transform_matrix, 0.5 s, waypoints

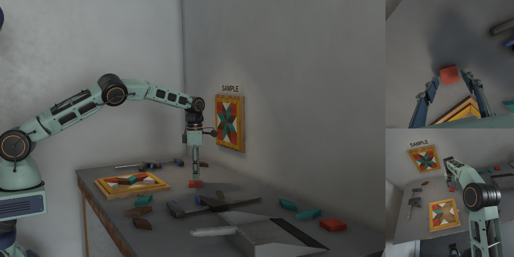R 686 0 55, 1 1 -100, -46 -89 -1, 67. Base. Camera 12 -1453 472, 41 90 -14, 91 -42 -3
matrix: 0.890 -0.456 0.006 0.686 -0.456 -0.890 0.010 0.000 0.001 -0.012 -1.000 0.055; gripper: 0.067
base: 0.000 0.000 0.000

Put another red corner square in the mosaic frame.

matrix: 0.894 -0.449 0.007 0.685 -0.449 -0.894 0.010 0.003 0.001 -0.012 -1.000 0.037
